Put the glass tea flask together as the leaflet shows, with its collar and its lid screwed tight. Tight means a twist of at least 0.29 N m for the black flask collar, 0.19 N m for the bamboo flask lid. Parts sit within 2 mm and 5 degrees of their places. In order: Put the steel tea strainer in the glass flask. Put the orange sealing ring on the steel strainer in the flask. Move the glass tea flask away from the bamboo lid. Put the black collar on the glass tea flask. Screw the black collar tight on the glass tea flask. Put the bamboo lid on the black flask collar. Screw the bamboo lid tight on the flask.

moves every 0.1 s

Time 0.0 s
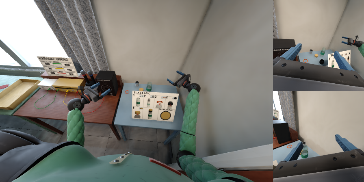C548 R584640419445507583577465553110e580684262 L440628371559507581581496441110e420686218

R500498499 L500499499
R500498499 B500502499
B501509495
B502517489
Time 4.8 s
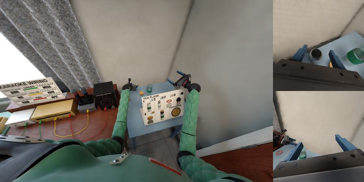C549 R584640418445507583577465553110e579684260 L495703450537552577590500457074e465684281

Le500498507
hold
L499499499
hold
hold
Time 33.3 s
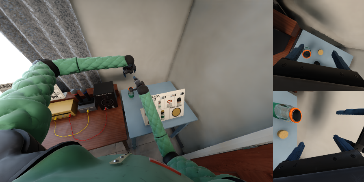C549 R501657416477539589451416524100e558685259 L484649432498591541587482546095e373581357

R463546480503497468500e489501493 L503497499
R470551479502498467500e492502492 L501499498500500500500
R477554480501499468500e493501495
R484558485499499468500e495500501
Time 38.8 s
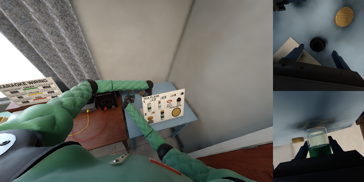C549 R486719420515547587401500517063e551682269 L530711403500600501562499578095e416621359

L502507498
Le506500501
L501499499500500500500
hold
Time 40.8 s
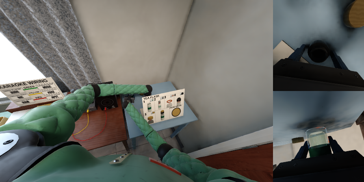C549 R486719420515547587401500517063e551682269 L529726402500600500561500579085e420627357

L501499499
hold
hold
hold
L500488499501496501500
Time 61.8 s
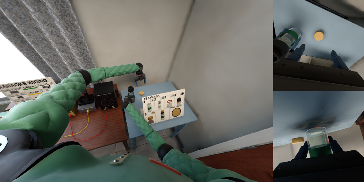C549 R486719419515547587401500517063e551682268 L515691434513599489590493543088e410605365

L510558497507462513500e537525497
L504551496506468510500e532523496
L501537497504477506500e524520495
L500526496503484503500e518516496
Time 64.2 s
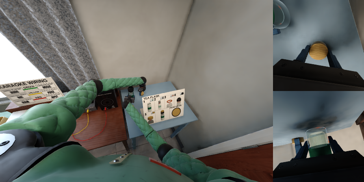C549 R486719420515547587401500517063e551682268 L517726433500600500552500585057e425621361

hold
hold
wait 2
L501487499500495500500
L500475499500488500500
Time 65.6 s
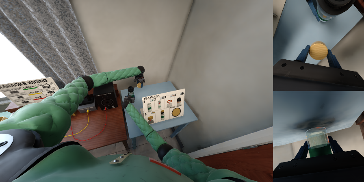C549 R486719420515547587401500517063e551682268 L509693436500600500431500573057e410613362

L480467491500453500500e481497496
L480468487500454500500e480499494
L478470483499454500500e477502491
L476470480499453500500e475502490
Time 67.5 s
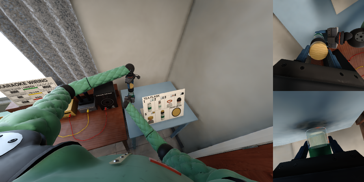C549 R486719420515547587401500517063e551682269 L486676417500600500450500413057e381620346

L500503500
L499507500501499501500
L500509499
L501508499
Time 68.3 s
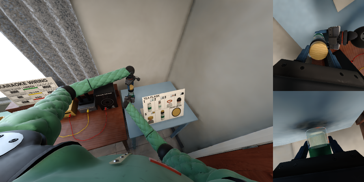C549 R486719420515547587401500517063e551682269 L486681417499600501443500418057e382621345

L500500499500542500500e500488508
L501500499500551500500
L501500499500555500500
L501500499500556501500e502485509
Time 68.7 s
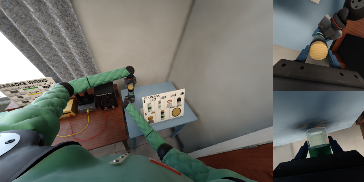C549 R486719420515547587401500517063e551682269 L486681417500600501403500475057e381615348

L501500499500555501500
L501500499500556501500
L500500498500555501500
L500500499500555501500e502487508
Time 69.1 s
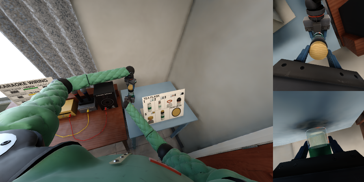C549 R486719420515547587401500517063e551682269 L486682417500600501416500555057e380610351

L500500499500555501500
L500500499500556501500
L501500499500556501500e504487508
L501500499500556501500
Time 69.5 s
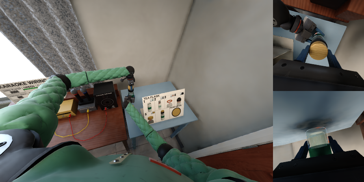C549 R486719420515547587401500517063e551682269 L486682417500600500485500599057e379603354

L501500499500555500500
L500500498500555500500
L500500499500555500500e504490506
L501500499501556501500
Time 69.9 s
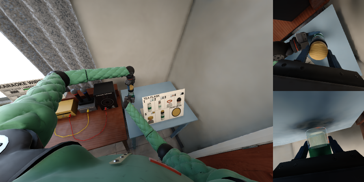C549 R486719420515547587401500517063e551682269 L486682417500600500554500584057e379598356

L501500499501555501500
L501500499500555500500
L500500499500556500500e504490506
L500500499500555501500
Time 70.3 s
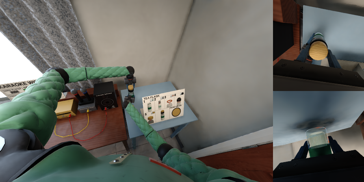C549 R486719420515547587401500517063e551682269 L486682417500600500600500507057e380593357

L501500499500555501500
L501500499500554501500
L500499499500547500500
L500499499500535500500e505495504
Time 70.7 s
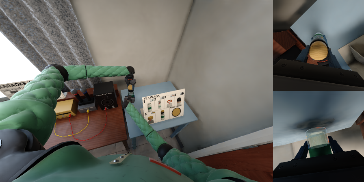C549 R486719420515547587401500517063e551682269 L486682417500600500577500436057e380590359

L501499499500521501500
hold
L501499499501501500500
L500499499
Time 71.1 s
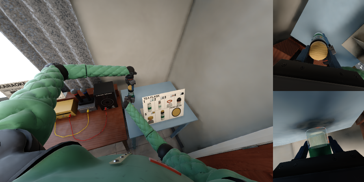C549 R486719420515547587401500517063e551682269 L486682417500600500564500423057e380588359

hold
L501499499500499501514
L501499499500500501512
hold
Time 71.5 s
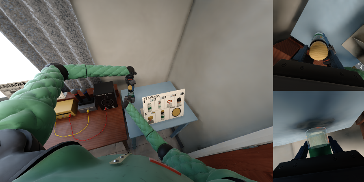C549 R486719420515547587401500517063e551682269 L486682417500600500564500423069e380589359

hold
L501498498501497500500
L501498498501485500500
L501498499500471500500
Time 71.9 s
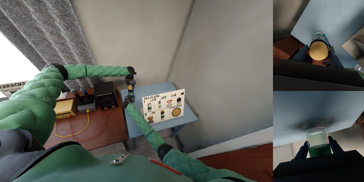C549 R486719420515547587401500517063e551682269 L486682417500600501571501429069e380589359

L501499499500458500500
L501499499500450500500e503509499
L501499498500446500500
L501498499501446500500
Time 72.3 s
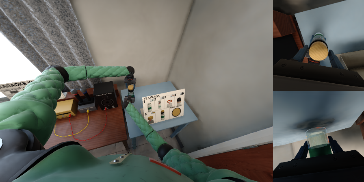C549 R486719420515547587401500517063e552682268 L486682417500600500598500482069e380592358

L501498499501445500500
L501498499500445500500e503512497
L501499498500445500500
L501498499501446500500
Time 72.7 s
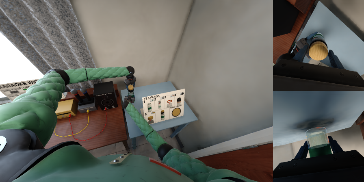C549 R486719420515547587401500517063e552682269 L486682417500600500574500567069e379597356

L501499498500445500500e504513497
L501498499500446500500
L501499499500447500500
L500499499500446500500e504514497
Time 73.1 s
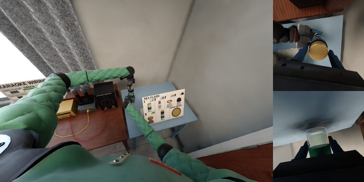C549 R486719420515547587401500517063e551682269 L486683417500600500501500600069e379603354

L500498499500446500500
L501498499501444500500
L501499499501445500500e505514496
L501499498500446500500
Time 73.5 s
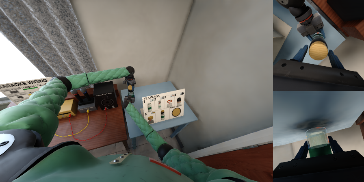C549 R486719420515547587401500517063e552682269 L486682417500600501428500569069e380608351

L501498499500446500500
L500499499500447500500e506515496
L500499499500457500500
L501498499500470500482
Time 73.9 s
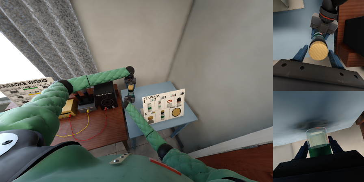C549 R486719420515547587401500517063e552682269 L486682417500600500400500502069e380613349

L501498498501484500500
L501498499501495500500
hold
L501499499500503500500
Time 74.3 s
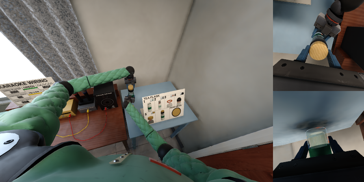C549 R486719420515547587401500517063e552682269 L486682417500600500401500487057e380614348

L501499499500515500500
L501499499500529500500
L501499499500541500500e502489507
L501499499500550501500
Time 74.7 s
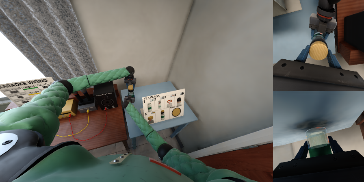C549 R486719420515547587401500517063e552682269 L486682417500600500403500526057e380611350

L501499499500553501500
L500499498500554500500e502488507
L500499498500554500500
L500499499500553501500
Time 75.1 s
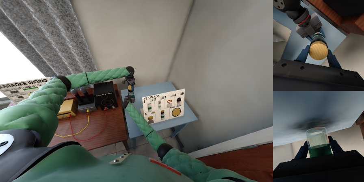C549 R486719420515547587401500517063e551682269 L486683417501600500452500587057e379606352

L501499499500554501500
L501499499500555501500e505488508
L500499499500554501500
L500499499500553500500
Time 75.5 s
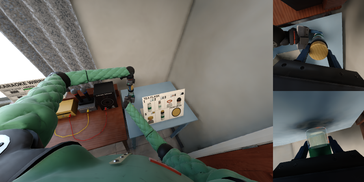C549 R486719420515547587401500517063e551682269 L486683417500600500520500598057e380600355

L500499499500555500500
L501499499500554501500e505490507
L501499498500554501500
L501499499500554500500
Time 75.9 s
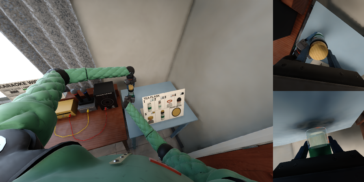C549 R486719420515547587401500517063e551682269 L486682417500600500585500553057e380595357

L500499499500555500500e504491505
L500499499500554501500
L501499499501555501500
L501499499500553501500
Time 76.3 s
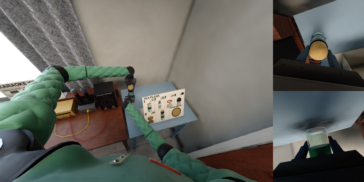C549 R486719420515547587401500517063e551682269 L486683417500600500594500466057e380591358

L500499499500545500500e505493505
L500499499500535500500
L501499499500519500500
L501499499501507501500
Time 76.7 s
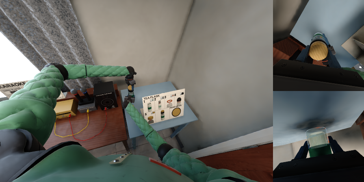C549 R486719420515547587401500517063e551682269 L486683417500600500565500424057e380588359

hold
hold
L501499499500499500514
L501499499500499500512
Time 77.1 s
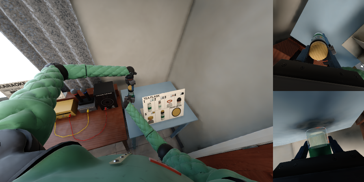C549 R486719420515547587401500517063e551682269 L486683417500600500564500423057e380588359

hold
hold
L501498499501498500500
L500498499501486500500
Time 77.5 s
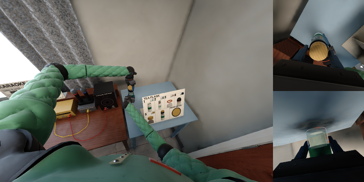C549 R486719420515547587401500517063e552682268 L486683417500600500564500423069e380589359

L500498498500471500500
L501498498500458500500
L501498499500450500500e504510499
L501498499500446500500
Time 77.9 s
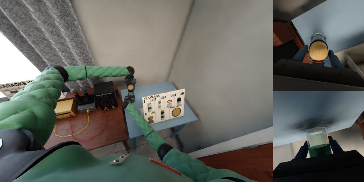C549 R486719420515547587401500517063e552682269 L486683417500600500592500462069e380592358

L501499499500445500500
L501499499500445500500e504512498
L501499498500444500500
L501498498500445501500
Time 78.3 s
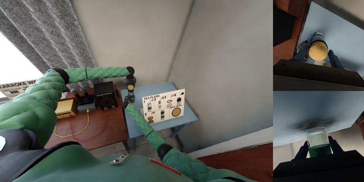C549 R486719420515547587401500517063e552682269 L486683417500600500586500551069e379596356

L501498499500446500500
L501498499501445500500e504512498
L501499499501445500500
L501499499500446500500
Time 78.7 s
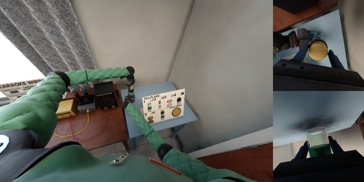C549 R486719420515547587401500517063e552682269 L486683417500600501523499597069e379601354

L501499499500444500500e505513497
L501498499500446500500
L501498499500446500500
L500498499500446500500
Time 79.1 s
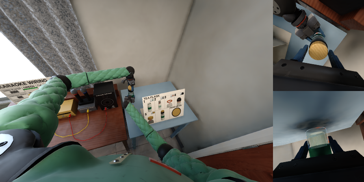C549 R486719420515547587401500517063e552682269 L486683417500600500443500582069e380606352

L500499498500446500500e505514496
L500499498501445500500
L501498499501448500500
L501498499500457500500
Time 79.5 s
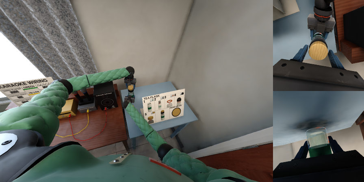C549 R486719420515547587401500517063e552682269 L486683417500600500401500516069e380612349

L501499499500471500479e505507499
L501499499500484500500
hold
hold
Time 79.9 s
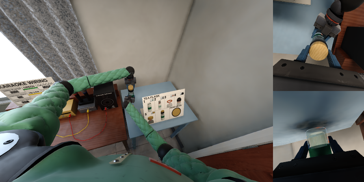C549 R486719420515547587401500517063e551682269 L486683417500600500401500488057e381614349

hold
hold
L501498499500514500500
L501498499500529500500
L501498499500541500500
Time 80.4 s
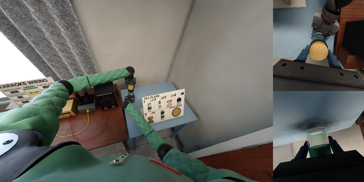C549 R486719420515547587401500517063e551682269 L486683417500600500400500508057e381613349

L501498499500549500500e502487508
L501498499500552500500
L501498498500553500500
L501498498500553500500
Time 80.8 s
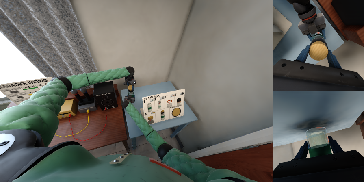C549 R486719420515547587401500517063e551682269 L486683417500600500433500574057e380607352

L500498499500553500500e503488507
L500498499500553501500
L501498499500553501500
L501498499500553501500
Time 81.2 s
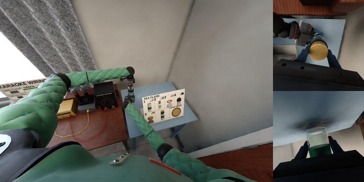C549 R486719420515547587401500517063e551682269 L486683417500600500506500600057e380602354

L501498499500552500500e504489507
L500498498500552500500
L500498498500553500500
L500498499500554501500
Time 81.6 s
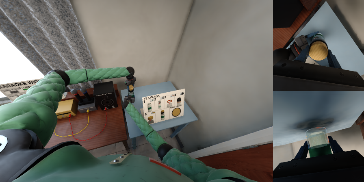C549 R486719420515547587401500517063e551682269 L486683417500600500575500566057e379597356

L501498499500552501500e506490507
L501498499500553501500
L500498499500551501500
L500498499500543501500
